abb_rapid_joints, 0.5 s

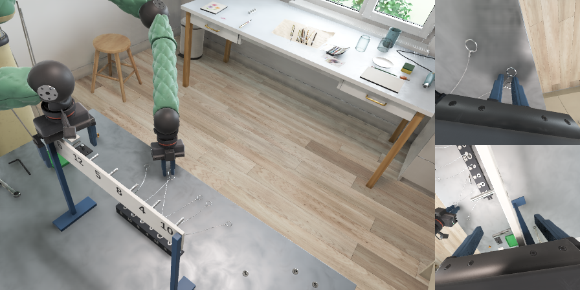R joints 67 22 -65 82 -114 101 -127, 882 -35 290, 0 0 -100, 0 -100 0, 110. L joints 58 37 -79 74 -114 61 -171, 909 262 14, 19 -11 -98, 48 88 0, 18. Torso joints 879. Camera 1499 -231 907, -45 57 -69, 71 70 12
T_ROB_R: MoveAbsJ [66.8,21.7,-65.2,82.4,-114.3,101.4,-126.6], vmax, fine, tool0;
T_ROB_R: g_MoveTo 110.0;
T_ROB_L: MoveAbsJ [57.9,37.3,-79.3,73.5,-114.4,61.2,-170.6], vmax, fine, tool0;
T_ROB_L: g_MoveTo 18.0;
Set_torso [879.2];

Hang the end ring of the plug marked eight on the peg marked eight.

T_ROB_R: MoveAbsJ [66.8,21.8,-65.2,82.7,-114.2,101.5,-126.4], vmax, fine, tool0;
T_ROB_L: MoveAbsJ [57.9,37.3,-79.3,73.5,-114.3,61.1,-171.1], vmax, fine, tool0;
T_ROB_L: g_MoveTo 0.0;
